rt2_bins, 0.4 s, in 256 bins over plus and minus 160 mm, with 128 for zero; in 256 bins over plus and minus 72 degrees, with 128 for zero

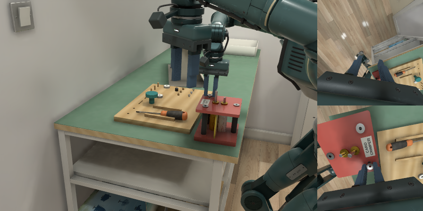R 370 -53 933, 0 0 -100, 100 -10 0, 19. L 423 345 1105, 0 -1 -100, 69 -73 0, 46. Base. Camera 351 989 1310, 18 -90 -39, -98 -20 1

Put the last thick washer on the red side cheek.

0 129 133 125 128 128 128 230 128 128 128 128 128 128 148 128 128 128
